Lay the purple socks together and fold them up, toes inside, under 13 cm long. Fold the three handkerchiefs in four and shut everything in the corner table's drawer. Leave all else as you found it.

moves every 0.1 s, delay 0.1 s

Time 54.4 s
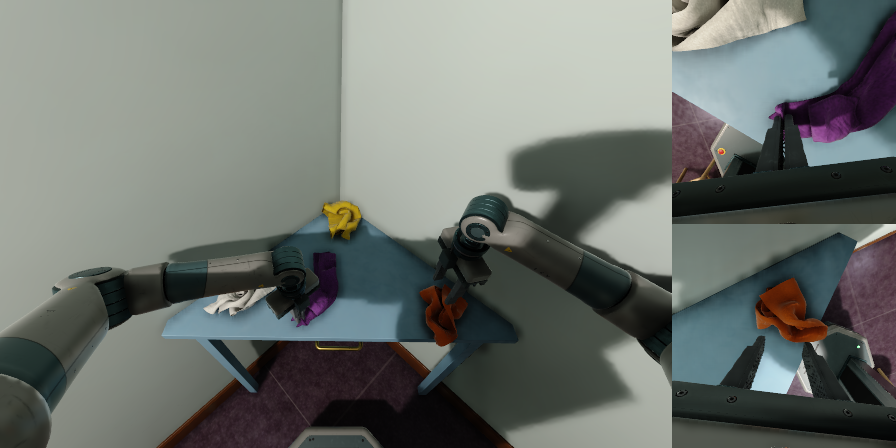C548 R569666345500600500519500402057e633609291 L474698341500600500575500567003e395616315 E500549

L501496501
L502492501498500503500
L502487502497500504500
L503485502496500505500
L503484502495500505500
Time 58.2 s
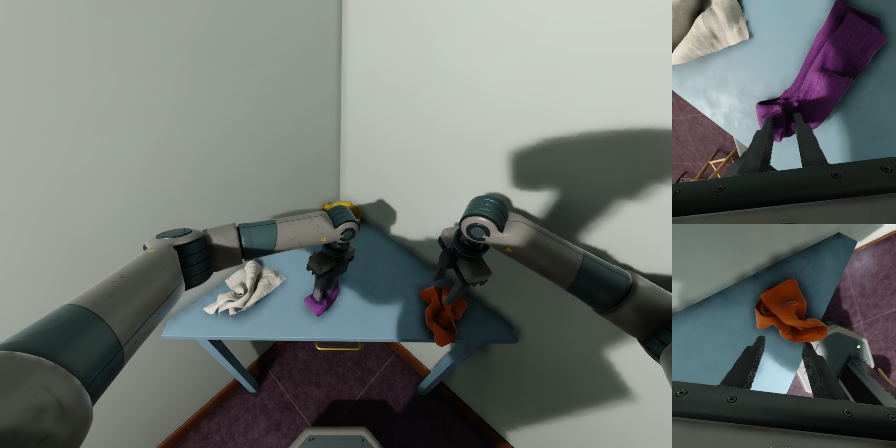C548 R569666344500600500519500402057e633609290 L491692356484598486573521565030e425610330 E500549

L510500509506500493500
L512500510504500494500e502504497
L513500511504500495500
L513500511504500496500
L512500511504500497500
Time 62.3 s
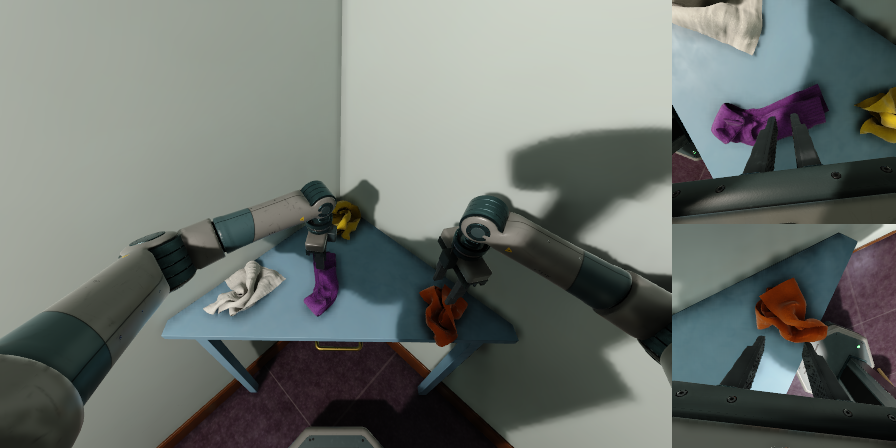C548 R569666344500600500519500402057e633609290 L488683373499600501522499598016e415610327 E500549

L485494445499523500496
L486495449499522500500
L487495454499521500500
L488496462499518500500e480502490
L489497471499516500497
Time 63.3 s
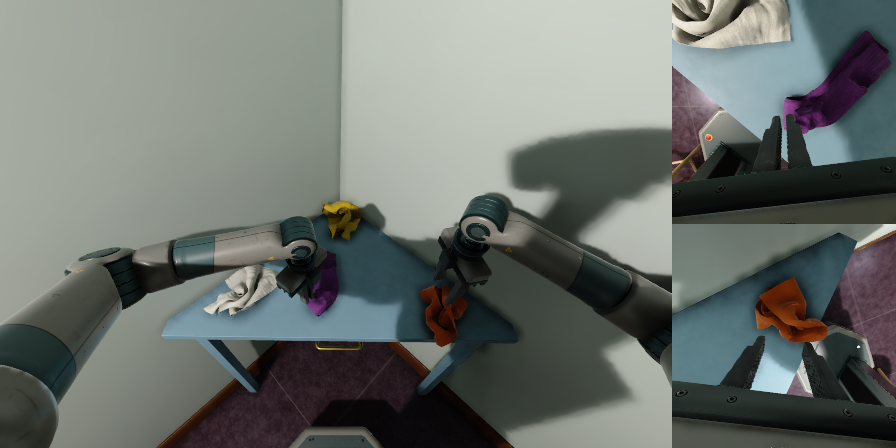C548 R569666344500600500519500402057e633609290 L480684347500600500564500577008e399612321 E500549

L496521497500506500500
L499516500
L503512502
L508508506
L511505509
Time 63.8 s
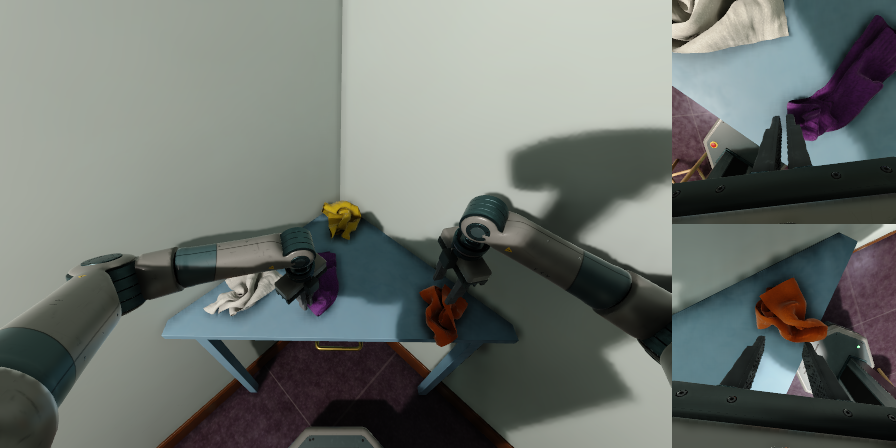C548 R569666344500600500519500402057e633609290 L480691347500600500569500572008e401614320 E500549

L513504511
L514503512
L513503512
L512503511
L511502510
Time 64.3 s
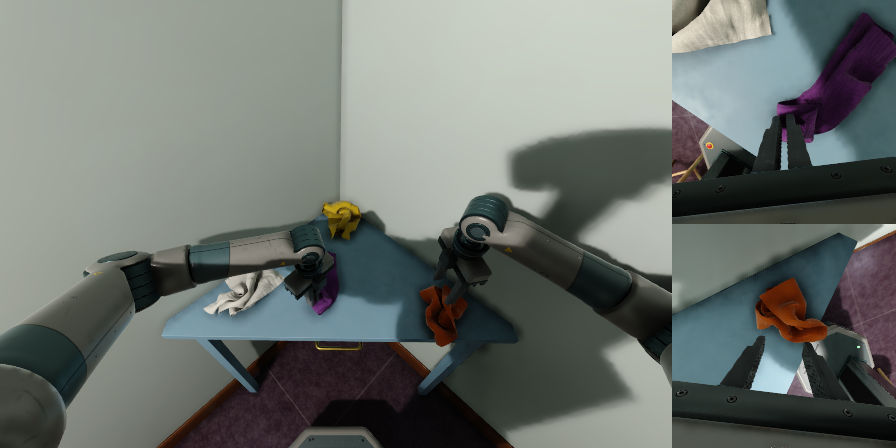C548 R569666344500600500519500402057e633609290 L485693352500600500569500572008e407614322 E500549

L510503509
L511502509
L510502509
L511501510
L511501509
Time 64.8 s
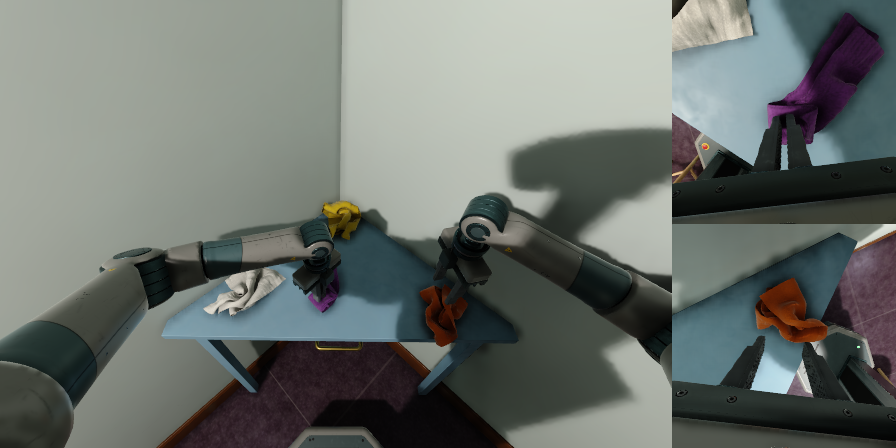C548 R569666344500600500519500402057e633609290 L489694356500600500569500572008e412614324 E500549

L511500510
L510499509
L510497509
L509496508500500500505
L508492507500498500500
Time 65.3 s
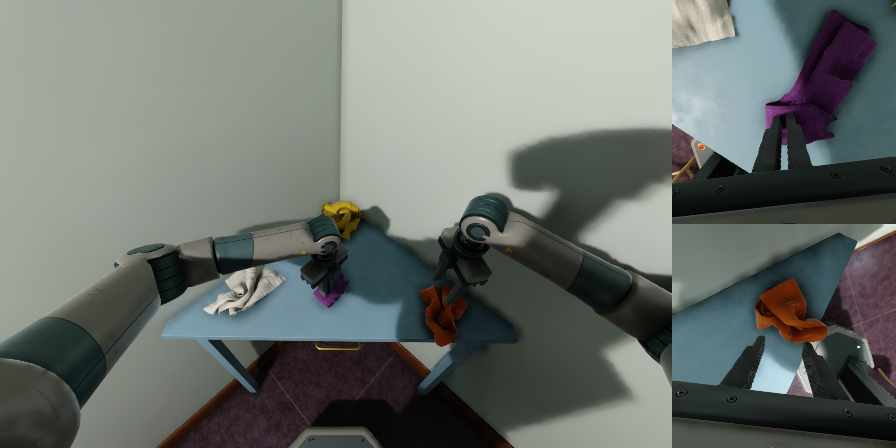C548 R569666344500600500519500402057e633609290 L493694360500600500569500572011e417613326 E500549

L507487506501496500500
L506480505501493500500
L505476504501491499506
L504476503500488499500
L502480503500487500503
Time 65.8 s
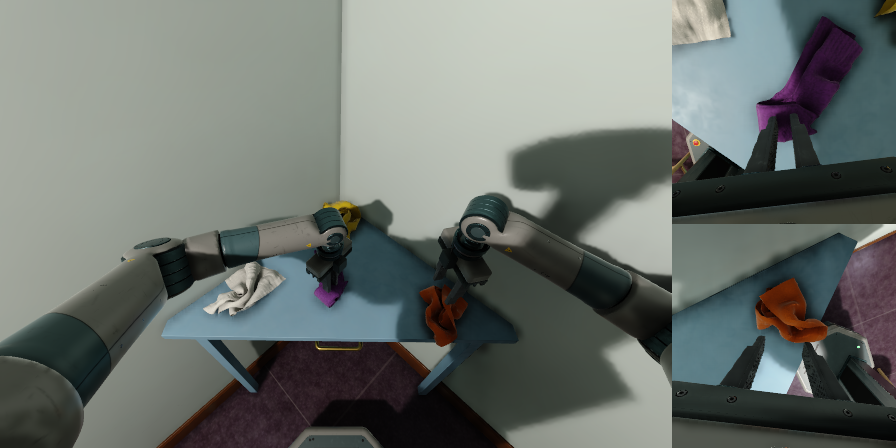C548 R569666344500600500519500402057e633609290 L496688362500600500564500577019e419611328 E500549

L500487506500486500500
L499493510500485500504
L498498516500484500500
L496501522500482500503
L495502526500481500500
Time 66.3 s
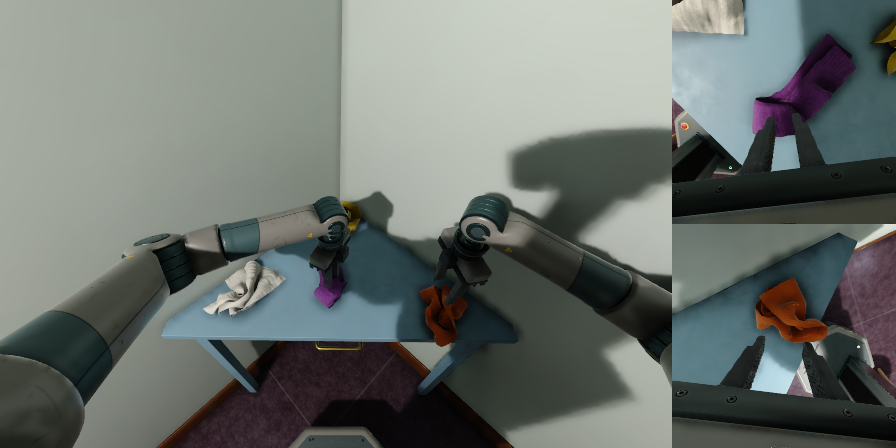C548 R569666344500600500519500402057e633609290 L497685366500600500547500588029e421610329 E500549

L494502530500480500500e513500502
L493503533501480500500
L492503534501480500505
L493503533501481500500
L493503532501482500500
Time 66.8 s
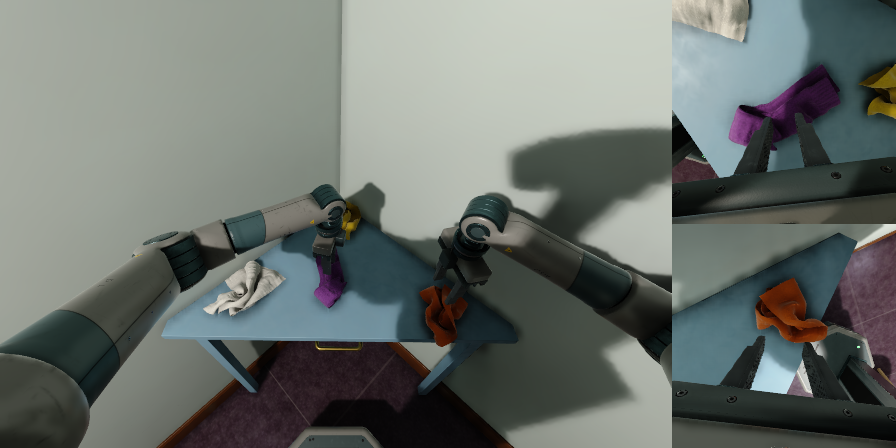C548 R569666344500600500519500402057e633609290 L495686378500600500522500598034e426610330 E500549

L493503529501484500500
L494503525501486500500
L495501519501489500500
L496500514501492500500
hold
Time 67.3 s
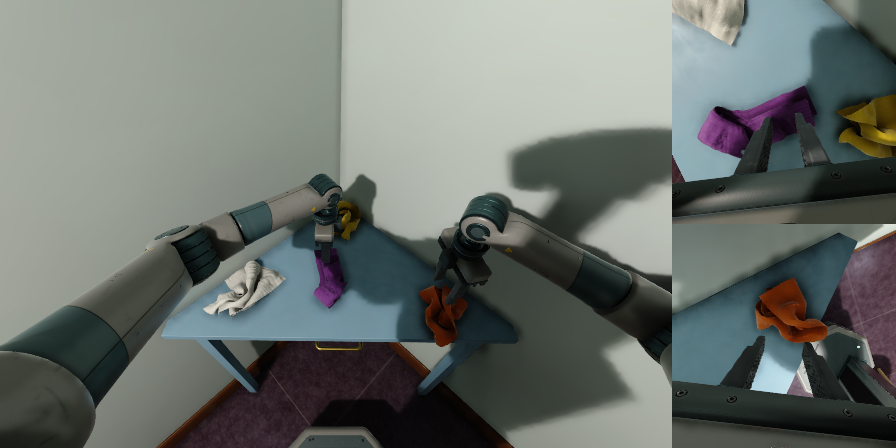C548 R569666344500600500519500402057e633609290 L493688389500600500502500600034e431608332 E500549

hold
hold
hold
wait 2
L499501502499498500503
L499503505498495500504
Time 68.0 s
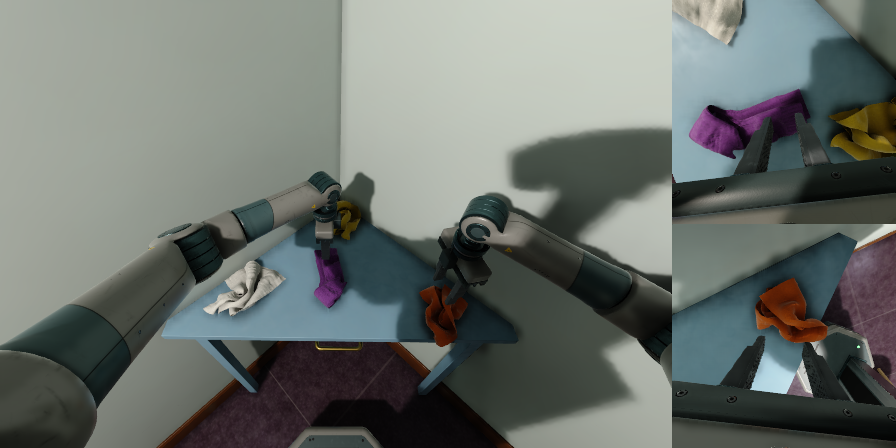C548 R569666344500600500519500402057e633609290 L492688391500600500499500600037e432608332 E500549

L499506510496492499500
L500509513495490499500
L500511513495489499500
L499512511496490500500
L499512506497493500500
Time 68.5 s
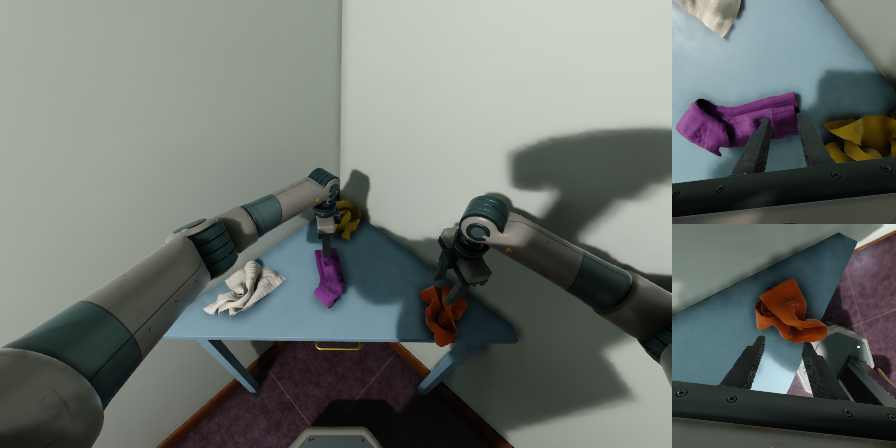C548 R569666344500600500519500402057e633609290 L493691395501600494487506599038e441606333 E500549

L499513502498495500500
L498514499
L499514499
L499512499500499500500
L499509499
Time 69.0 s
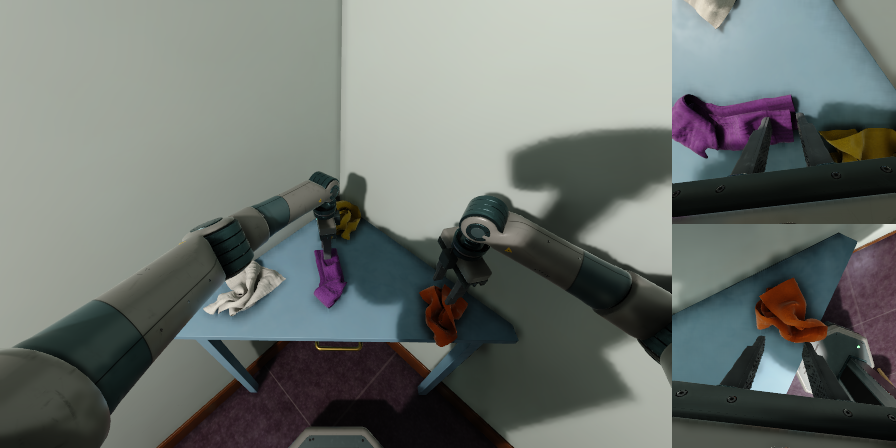C548 R569666344500600500519500402057e633609290 L493698396501600492482508598038e447606333 E500549

L500505498
hold
hold
hold
L499502498499500499500
L499502497499500499497
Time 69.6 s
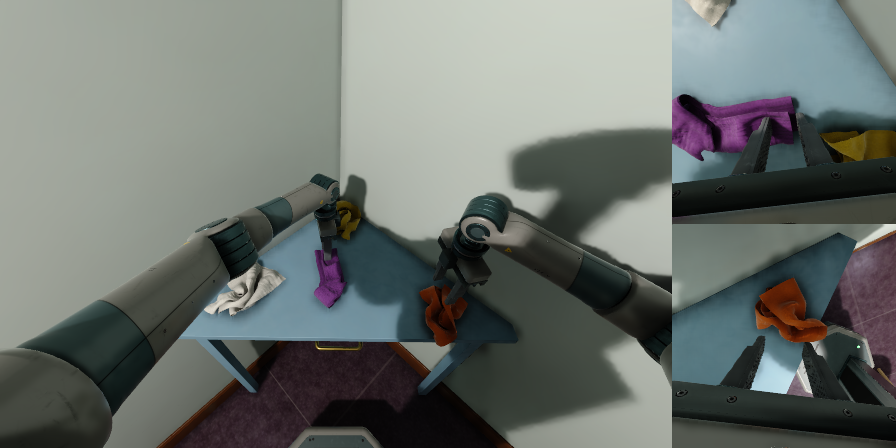C548 R569666344500600500519500402057e633609291 L493698397501600492482508598038e448606333 E500549

hold
L499502496499500500493
L499502494498500500500
L499502493497500500492
L499502493
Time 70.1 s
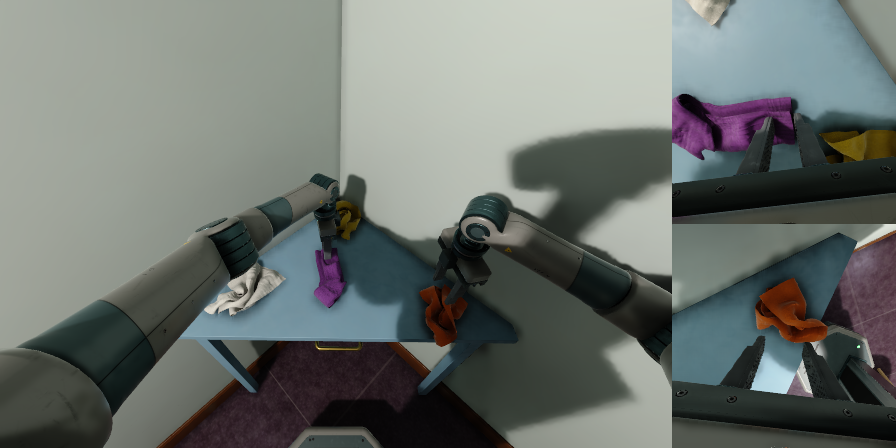C548 R569666344500600500519500402057e633609290 L493698396501600491482509598023e449605333 E500549

L499502493497500499494
L499502492
L499501492497500499494
L499501492
L499501493497500500496
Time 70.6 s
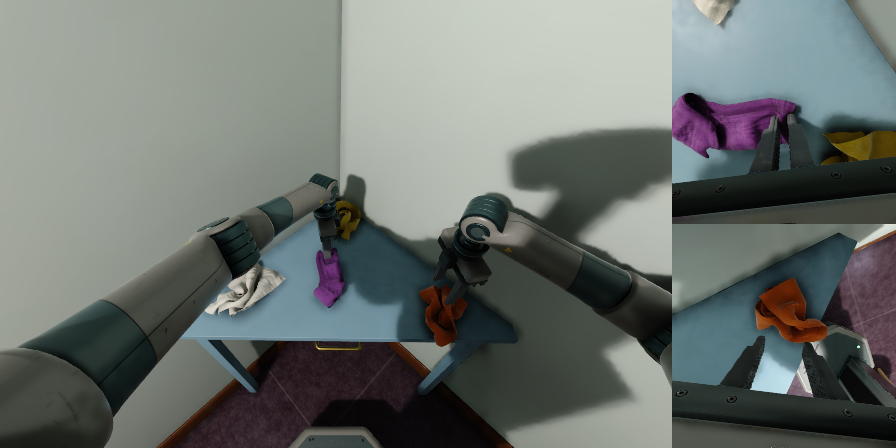C548 R569666344500600500519500402057e633609290 L493698395502599488482512598012e450605333 E500549

L499501493
L499501493498500500497
L499501493
L499501494
L499501495499500499500
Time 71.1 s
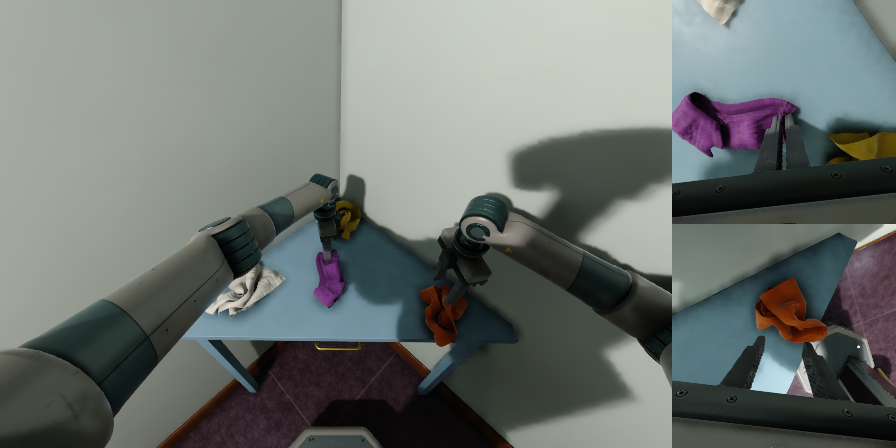C548 R569666344500600500519500402057e633609290 L493698393502599486482515597006e450605333 E500549

hold
L499501496499500500490
hold
hold
hold
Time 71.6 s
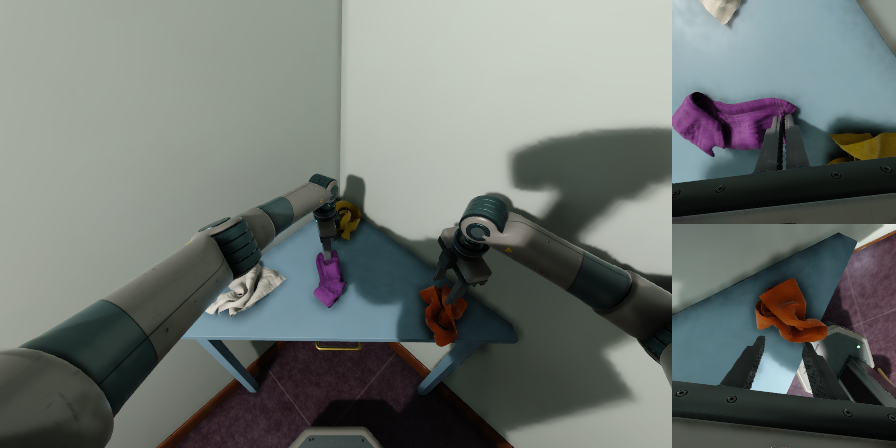C548 R569666344500600500519500402057e633609290 L493698393502599485482515597005e450605333 E500549

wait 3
L499500496
L499498495501500500500
L499494494503500500500
L499490493505501500500
L499486492506501501500
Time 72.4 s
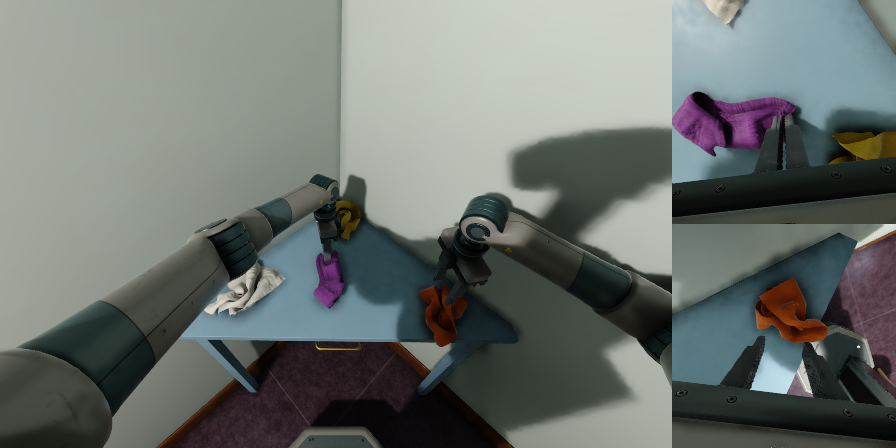C548 R568666344500600500519500402057e633609290 L493697392502599487482513598005e445607332 E500549

L500483492506501501500
L500484492505501501500
L500486494504501501500
L500490495503501500500
hold
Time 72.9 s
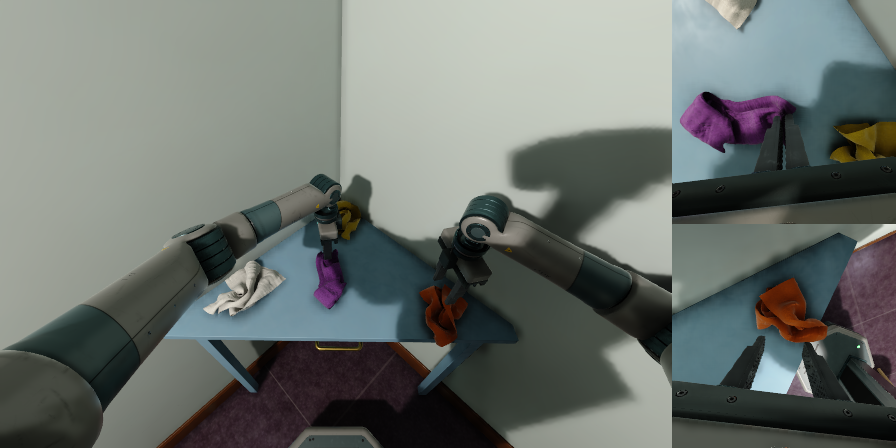C548 R569666344500600500519500402057e633609290 L494692390501600494484506598005e437608332 E500549

hold
hold
hold
L499497497502500500500e500504498
L500494495504501501500
L500490491507501501500
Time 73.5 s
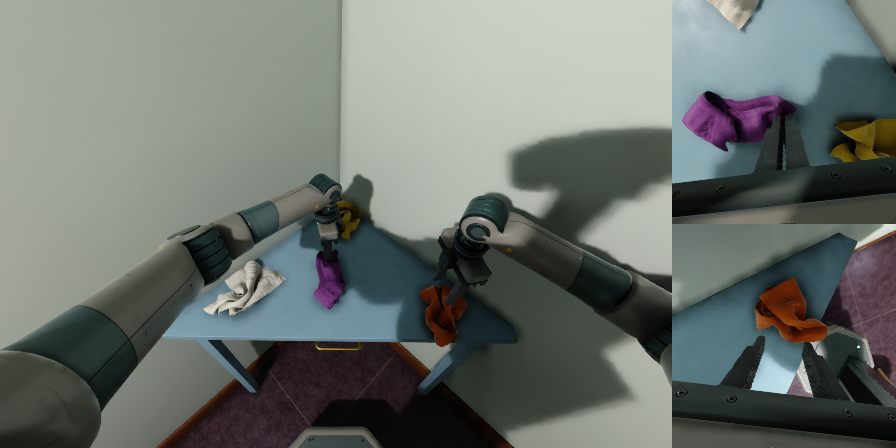C548 R569666344500600500519500402057e633609290 L494691389501600496484504599005e435609331 E500549

L501486487510502502500
L502483484512503502500
L502482481514503502500
L503484480514503502500
L502488479514503501500
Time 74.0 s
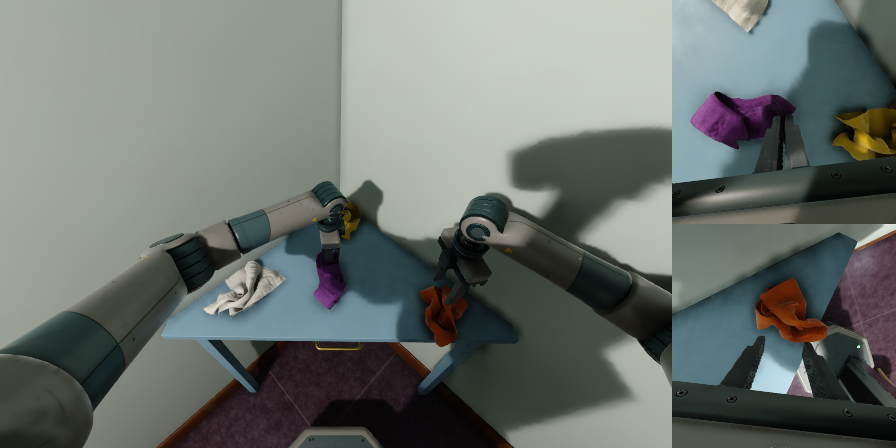C548 R569666344500600500519500402057e633609290 L495685384498599512487488598005e425612328 E500549

L503492480513503501500
L502495481512502501500
L502497481512502501500
L502498480511502501500
L503499480511502501500
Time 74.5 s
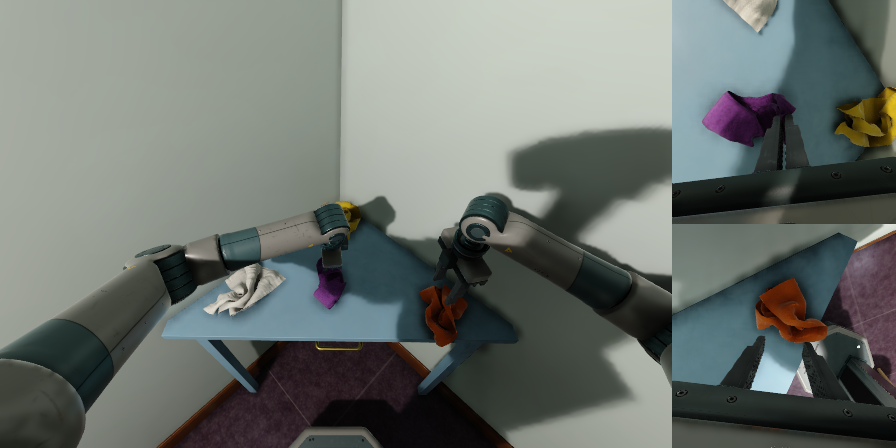C548 R569666344500600500519500402057e633609290 L496683376497596529491471595005e419616324 E500549

L502499481511502501500
L502499481511501501500
L502499481511501501500
L502500482511501501500e497507493
L502503481512501501500e498502498
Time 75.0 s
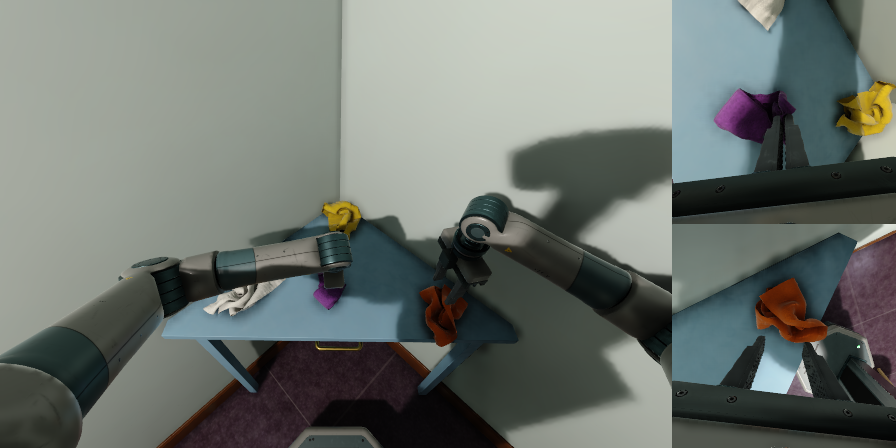C548 R569666344500600500519500402057e633609290 L497683369497590543493457590005e416620321 E500549

L502507481512501501500e498497502
L502510481512501501500e501493507
L502512482512501501500e506481517
L501512484511501501500e512469527
L500510487509501501500e516466529
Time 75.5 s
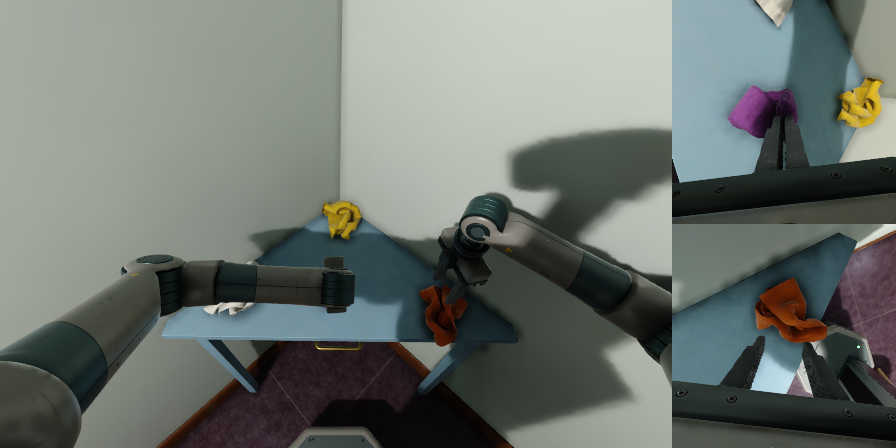C548 R569666344500600500519500402057e633609291 L498687363496582557495443582005e417616324 E500549

L499508491e516470524
L498505494503500500500e511480515
L498502497
hold
hold
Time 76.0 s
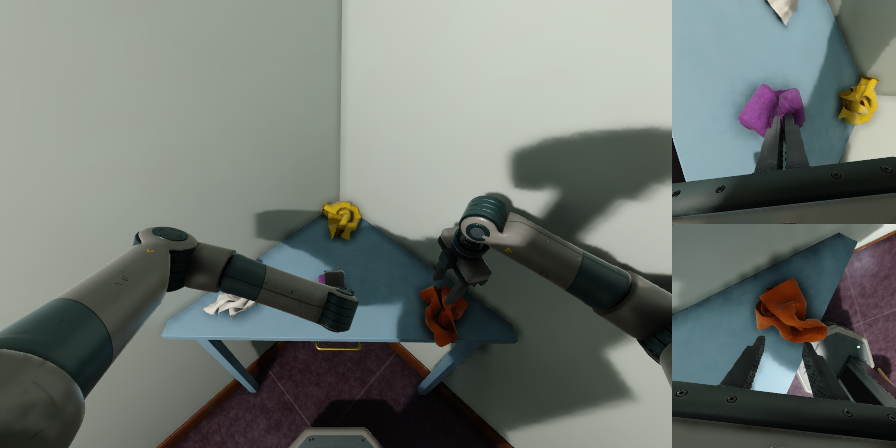C548 R569667344500600500519500402057e633609290 L498690360496579562495438579005e421608330 E500549

hold
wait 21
L499499497498500500500
L500500495497500500500
L500500491494500500500
L500501488492500499500
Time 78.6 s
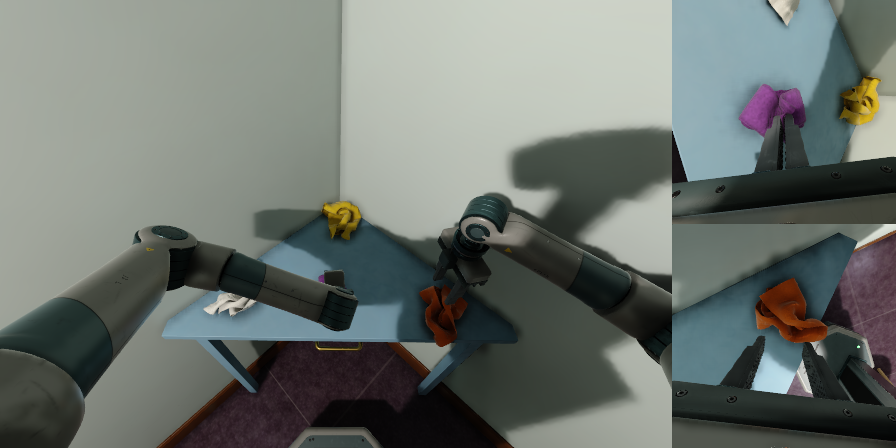C548 R569667344500600500519500402057e633609290 L498690359496580559495441580005e421608331 E500549

L500501487490500499500
L500501486489500499500
L501501487491500499500
L501501490493500499500
L501500493
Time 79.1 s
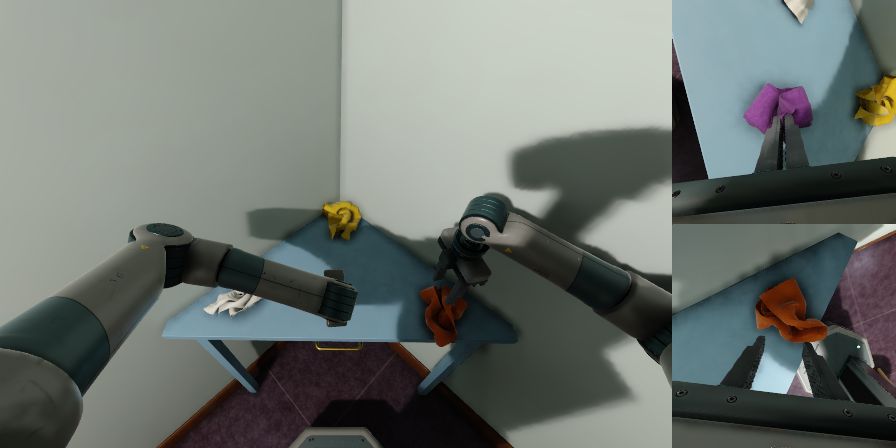C548 R569667344500600500519500402057e633609290 L498691355497587549495451587005e420606331 E500549

L500500496497500500500
hold
L499499499
hold
hold
L499499498497500500510
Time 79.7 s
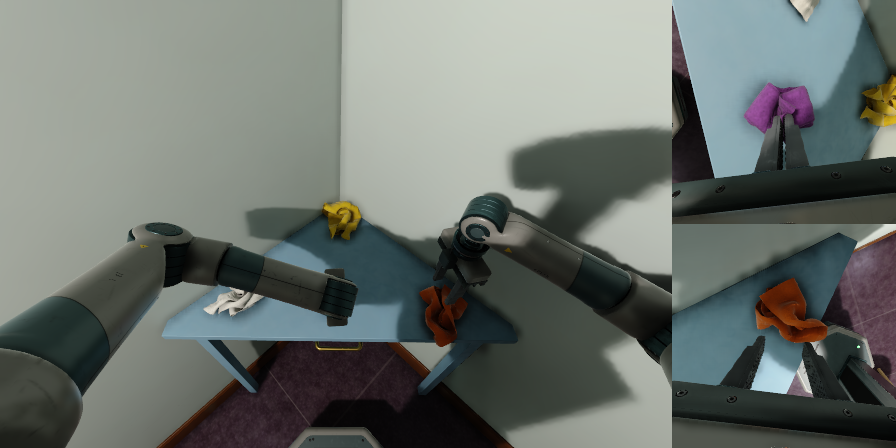C548 R569667344500600500519500402057e633609290 L499691354497588547495453588005e420606331 E500549

L499499497493500500517
L498498495487500499500
L498498494483500499508
L499498493481500498500
L499498491481500498500
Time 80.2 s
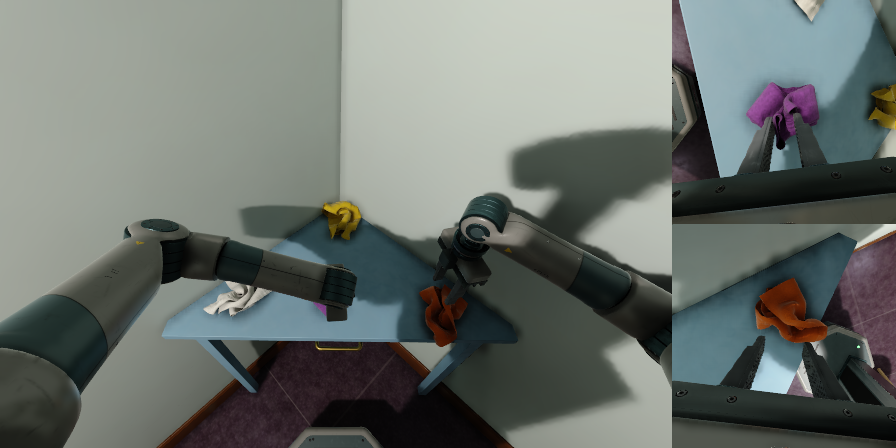C548 R569667344500600500519500402057e633609290 L498691353497594535495465594030e418603333 E500549

L500498489484500498500
L499498488488500499500
L500499485491500499500
L499500484493500499500
L499501482494500499500
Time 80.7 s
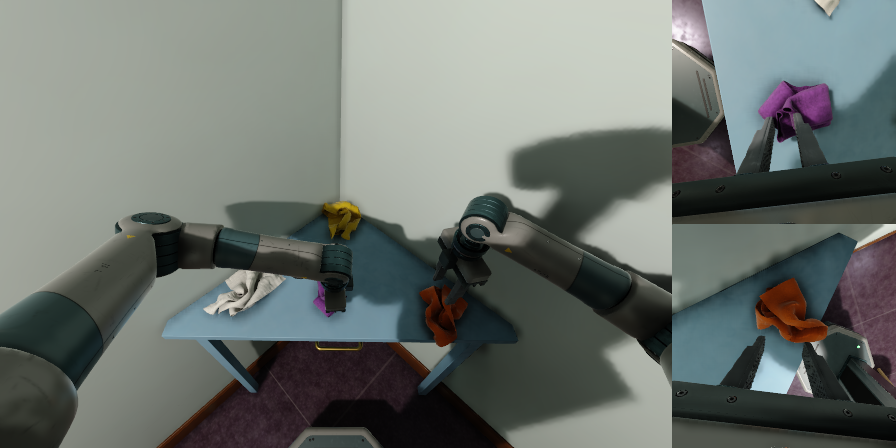C548 R569667344500600500519500402057e633609290 L498690349499599516494484598030e417602333 E500549

L499501482494500500500
L499501481494500500500
L499500482494500500500
L499498481493500499500
L498496482493500499505
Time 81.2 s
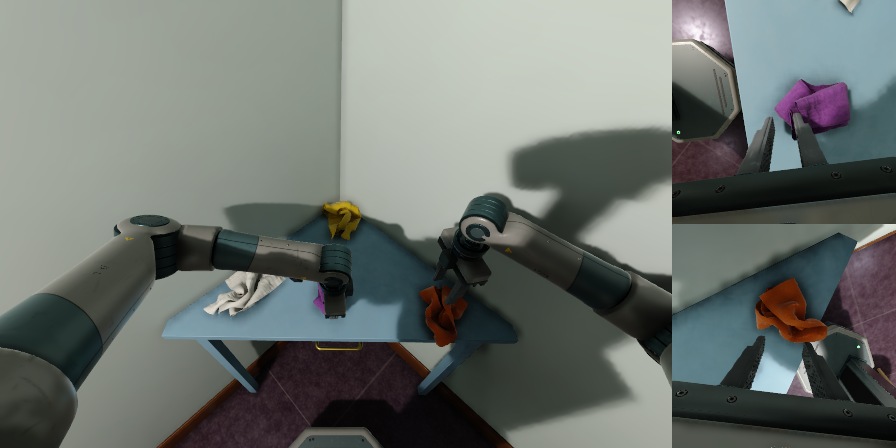C548 R569667344500600500519500402057e633609290 L498691342499600508494492599030e416603332 E500549

L498494483493500499500
L498492486494500500508
L498488492496502500500
L497483498498505500512
L494477504499509500500
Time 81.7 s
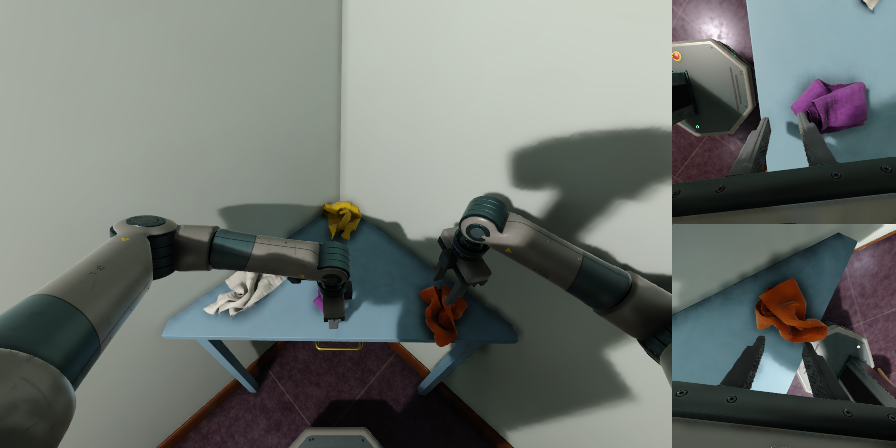C548 R569667344500600500519500402057e633609290 L498688337500600500495500600053e415601333 E500549

L491472507500513500511
L490470509500515500500
L490471509500516500505
L491475508500514500500
L493481507500511500500
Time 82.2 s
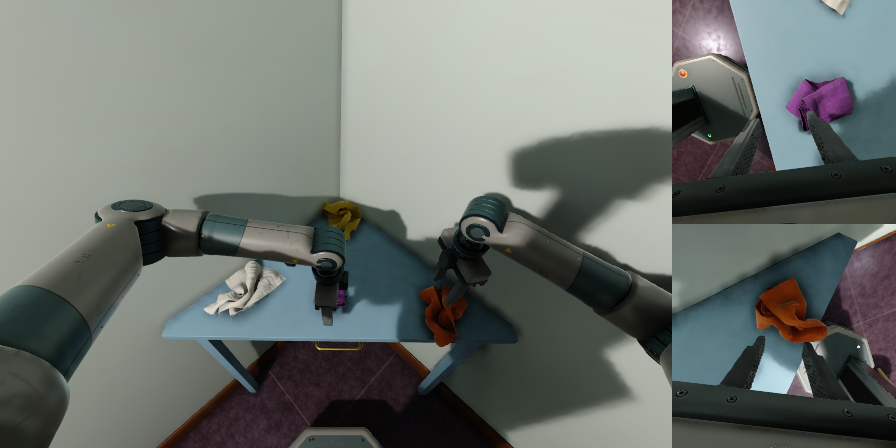C548 R569667344500600500519500402057e633609290 L495678340500600500513500599070e412593336 E500549

L495488504
hold
hold
hold
hold
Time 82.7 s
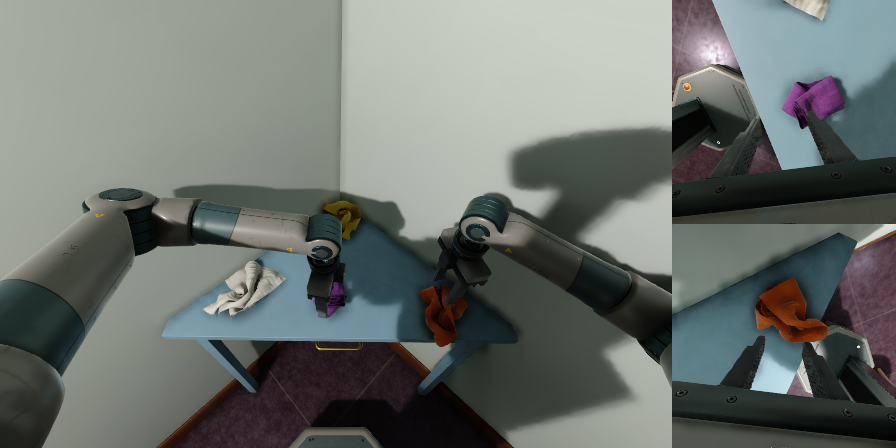C548 R569667344500600500519500402057e633609290 L494674342500600500520500598070e411590337 E500549

L500500501500499500506
L500502505500498500520
L501504511500496500500e505499502
L502506517500494500517
L502508522500492500500
L503511525500491500515
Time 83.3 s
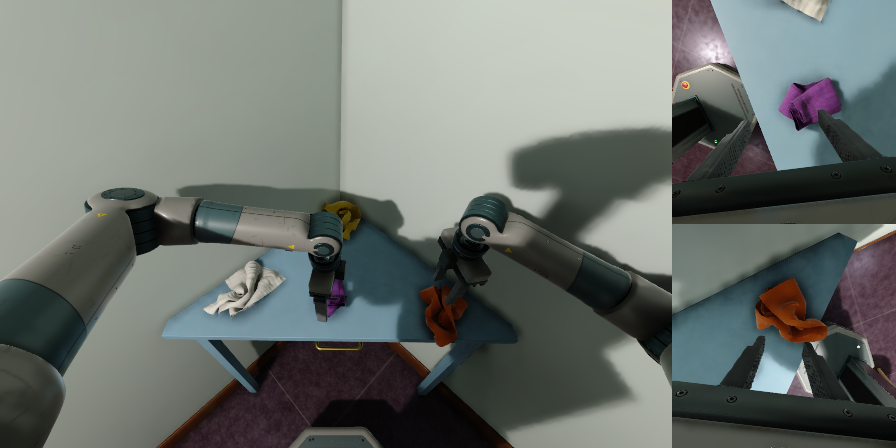C548 R569667344500600500519500402057e633609290 L494676346500600500515500599107e412590337 E500549

L503512525500491500500
L503513523501492500506
L502513519501493500500
L501514514
L500515508501497499500
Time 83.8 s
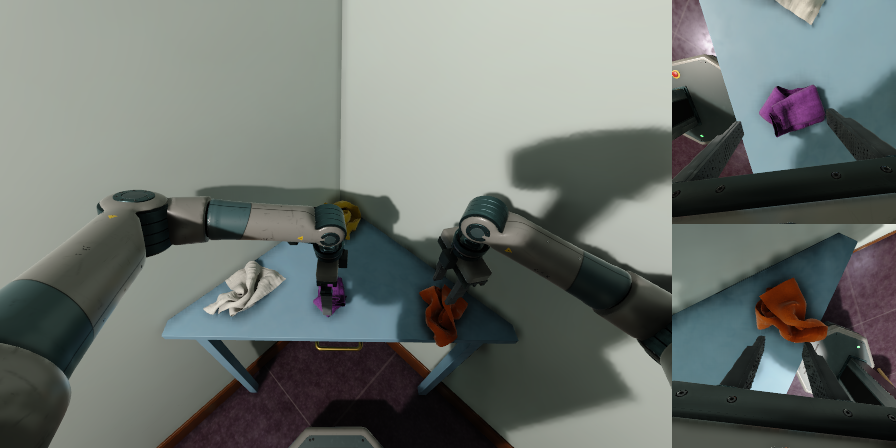C548 R569666344500600500519500402057e633609290 L496681354499600500505500600128e416593337 E500549

L500517503
L499520501
L499522500
L499524499500500500500
L500524499
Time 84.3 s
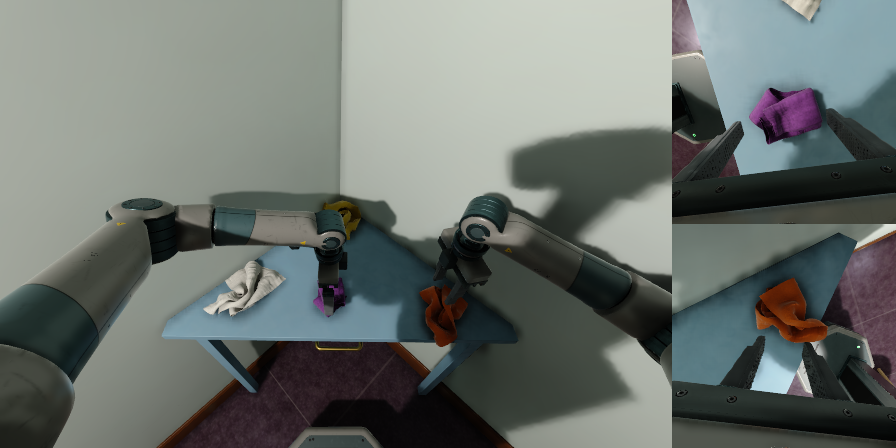C548 R569666344500600500519500402057e633609290 L496688356500600500503500600128e417597336 E500549

L500524498
L499521499
L499517499
L499512499
hold
